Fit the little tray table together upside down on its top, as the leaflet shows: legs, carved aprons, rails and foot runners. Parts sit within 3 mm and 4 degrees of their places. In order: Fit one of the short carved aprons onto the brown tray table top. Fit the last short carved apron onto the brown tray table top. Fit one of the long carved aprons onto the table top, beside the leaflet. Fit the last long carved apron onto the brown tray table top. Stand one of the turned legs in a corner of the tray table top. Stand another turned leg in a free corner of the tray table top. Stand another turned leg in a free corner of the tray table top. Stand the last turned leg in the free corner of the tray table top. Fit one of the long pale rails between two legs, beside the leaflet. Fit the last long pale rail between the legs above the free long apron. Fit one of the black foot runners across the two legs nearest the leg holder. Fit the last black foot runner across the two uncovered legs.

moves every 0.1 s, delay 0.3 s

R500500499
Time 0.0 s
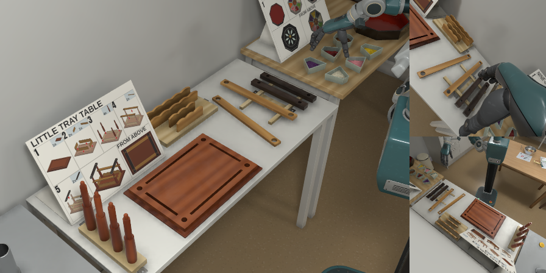C541 R607744632500600500408500540096t515488623i521606624m504606625r487607622l472604602e710699605

hold
Ri501500500r500489501l500498501
Ri502500500m501500500r500458494l502476507
Ri502500500m502500500r502437467l506446496
Rm502500500r503450448l507439468
Rl505462455
Rl501489465
Rl500500486
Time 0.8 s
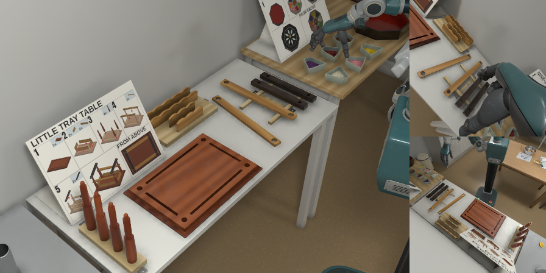C541 R607744633500600500408500540096t515488623i523605624m505606625r488562613l474576609e710699605

Rr500500495l501500495
Rl501501497 B503499504
Rr500501497l500501497 B512497514
Rl500501499 B526495529
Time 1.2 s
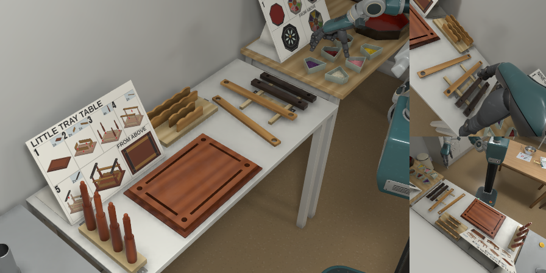C541 R607744632500600500408500540096t515488623i523606624m506606625r490540571l478538563e710699605

B539493544
B548492555
B554491563
B557491566
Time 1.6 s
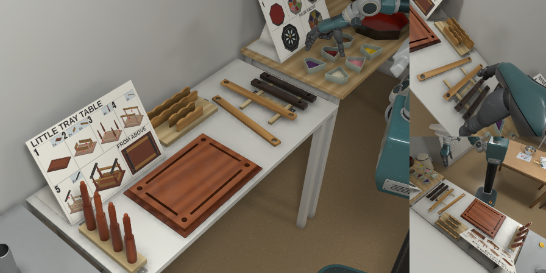C541 R600743633499600500407499536096t515488623i523606624m506606625r490540566l479539560e703699610

B557491565
B553492560
R500499498 B546493553
B536494542
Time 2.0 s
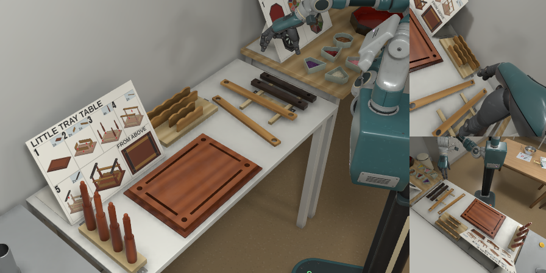C541 R560744634500600500402500520096t515488623i523606624m506606625r490540566l479539560e666699629

B525495529
B512498514
hold
hold
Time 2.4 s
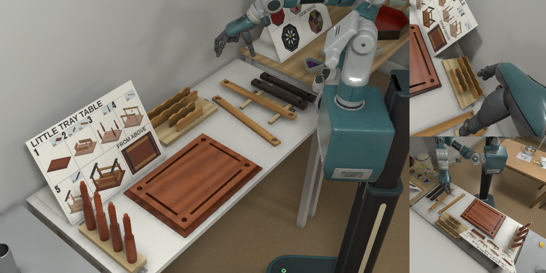C541 R524744629500600500400500504096t515488623i523606624m506606625r490540566l479539560e631699640

hold
hold
hold
hold
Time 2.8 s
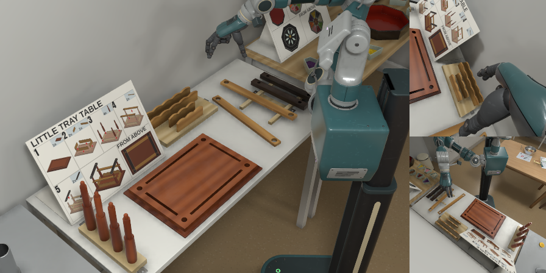C541 R520743627500600500400500502096t515488623i523606624m506606625r490540566l479539560e626699641

hold
hold
R496508499500503501500t500504501i500493501m500496500
R490517500500506502500t500510501i500487501m500490500
